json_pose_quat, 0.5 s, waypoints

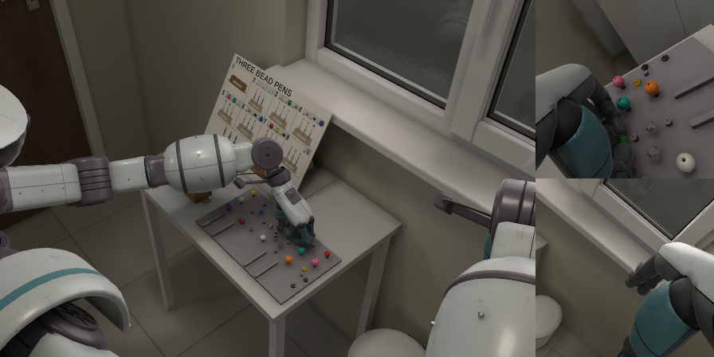R 594 -582 1175, -1 0 -100, 100 0 -1, 119, tips 21 -14 152, 30 130 154, 6 130 155. L 774 -79 728, -1 -6 -100, 9 99 -6, 3, tips 24 -40 133, 27 -73 135, 9 -54 92. Base. Camera -16 -640 1823, 57 47 -67, 64 -77 0
{"right": {"position": [0.594, -0.582, 1.175], "rotation": [0.003, -0.707, -0.707, 0.003], "gripper": 0.119, "thumb": [0.021, -0.014, 0.152], "index": [0.030, 0.130, 0.154], "middle": [0.006, 0.130, 0.155]}, "left": {"position": [0.774, -0.079, 0.728], "rotation": [0.003, -0.044, -0.999, 0.030], "gripper": 0.003, "thumb": [0.024, -0.040, 0.133], "index": [0.027, -0.073, 0.135], "middle": [0.009, -0.054, 0.092]}, "base": [0.000, 0.000, 0.000]}

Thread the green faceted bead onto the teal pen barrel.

{"right": {"rotation": [0.000, -0.707, -0.707, 0.000]}, "left": {"position": [0.774, -0.079, 0.725], "rotation": [0.000, -0.044, -0.999, 0.031], "gripper": 0.001, "thumb": [0.024, -0.043, 0.132], "index": [0.027, -0.069, 0.134], "middle": [0.009, -0.054, 0.084]}, "base": [0.000, -0.001, 0.001]}
